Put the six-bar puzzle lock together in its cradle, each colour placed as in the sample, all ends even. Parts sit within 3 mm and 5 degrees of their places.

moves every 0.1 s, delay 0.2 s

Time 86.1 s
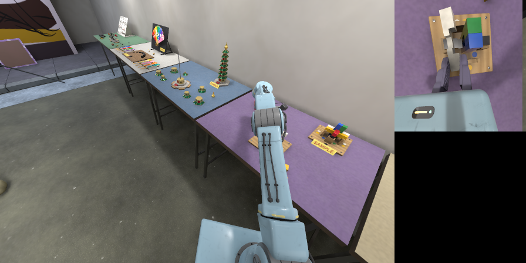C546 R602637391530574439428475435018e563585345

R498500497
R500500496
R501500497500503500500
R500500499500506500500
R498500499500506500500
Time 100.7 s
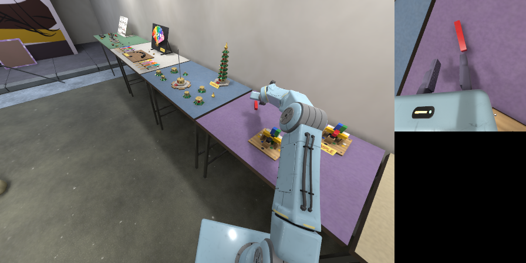C546 R606633453521563575595504470040e584576336

R511524507503498497500
R505511502
hold
hold
R500501500
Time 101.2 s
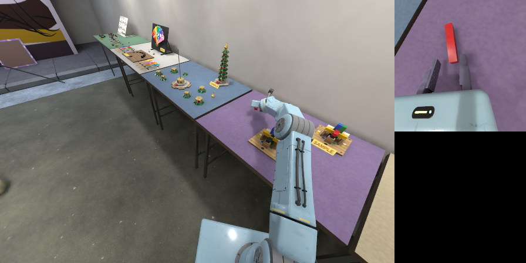C546 R612646459521556580597500475040e588592342

R500501500
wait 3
R498504503500499500500
R496508507
R497514510500499500500
R497516511501498500500
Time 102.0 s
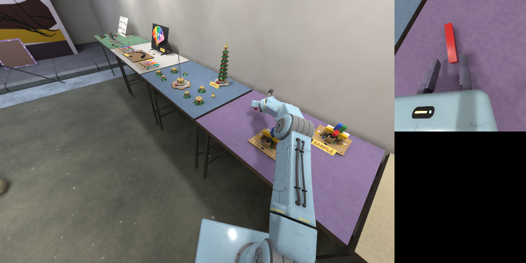C546 R612647460520556580597500475040e588595343

R500517510
R500514508500500500500
R499510505
R499506503
hold
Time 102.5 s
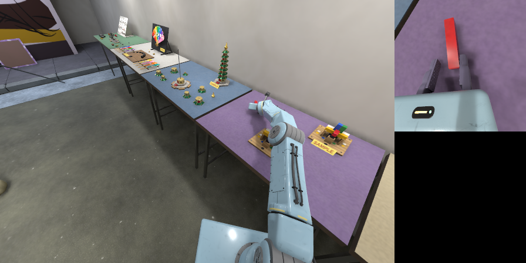C546 R611655465519556581597500477040e588608346

R500501501
R500501501500500500461
hold
R501501500
hold
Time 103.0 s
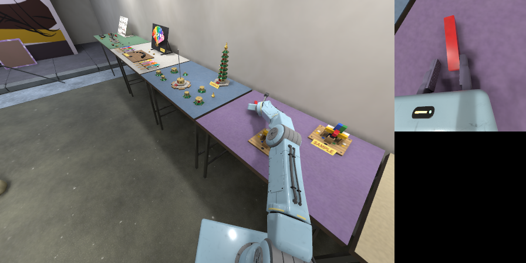C546 R611656465519556581597500477032e588609346

hold
hold
hold
hold
R500497500
